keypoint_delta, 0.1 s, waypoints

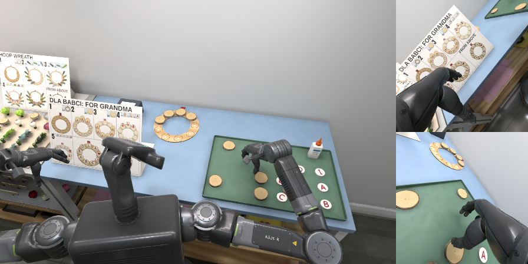R 210 821 626, 0 100 1, -33 -1 94, 64, tips 15 7 124, 23 87 125, 6 87 125, -10 40 66, -22 39 59. L -537 734 530, 3 100 3, -52 4 -86, 96, tips 15 12 123, 21 -106 124, 4 -106 125, -13 -107 122, -28 -104 102. Base. Camera 880, -1 71 70, 100 1 0

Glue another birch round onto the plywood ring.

R535507473503498494499500503t500500500i500499500m500500500r500500499l500500500 L500500500500501500500500500 B501499500
